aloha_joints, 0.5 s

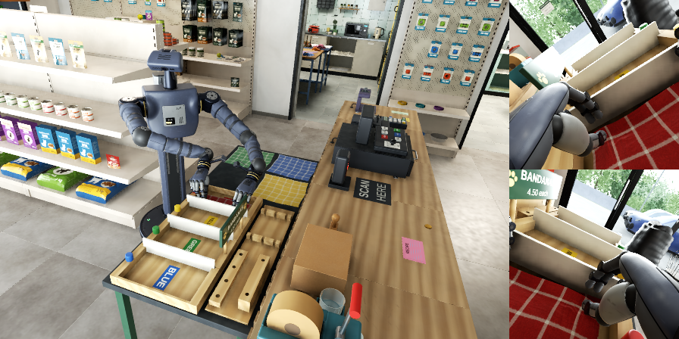R joints 85 -1 -110 81 34 -97 136, 619 24 58, 44 -3 -90, 68 -64 36, 18, tips 15 31 124, 24 63 125, 6 65 125, -10 40 66, -21 39 59. L joints 60 27 -51 53 94 -45 -42, 738 149 53, 19 -32 -93, -68 64 -36, 18, tips 15 -31 124, 23 -63 125, 6 -63 125, -10 -40 66, -21 -39 59. Torso joints 634. Base. Camera 1873 -306 929, -79 37 -49, 40 92 5
[1.053, 0.470, -0.892, 0.928, 1.646, -0.793, -0.731, 0.18, 0.015, -0.031, 0.124, 0.023, -0.063, 0.125, 0.006, -0.063, 0.125, -0.010, -0.040, 0.066, -0.021, -0.039, 0.059, 1.488, -0.018, -1.923, 1.410, 0.590, -1.690, 2.372, 0.19, 0.015, 0.031, 0.124, 0.024, 0.063, 0.125, 0.006, 0.065, 0.125, -0.010, 0.040, 0.066, -0.021, 0.039, 0.059, 0.634, 0.000, 0.000, 0.000]

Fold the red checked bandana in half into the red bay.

[1.151, 0.527, -0.947, 1.018, 1.641, -0.840, -0.594, 0.19, 0.015, -0.030, 0.124, 0.023, -0.063, 0.125, 0.006, -0.064, 0.125, -0.010, -0.040, 0.066, -0.021, -0.039, 0.059, 1.589, 0.004, -1.862, 1.478, 0.665, -1.744, 2.322, 0.18, 0.015, 0.032, 0.124, 0.024, 0.063, 0.126, 0.006, 0.064, 0.125, -0.010, 0.040, 0.065, -0.021, 0.039, 0.059, 0.632, 0.000, 0.000, 0.000]
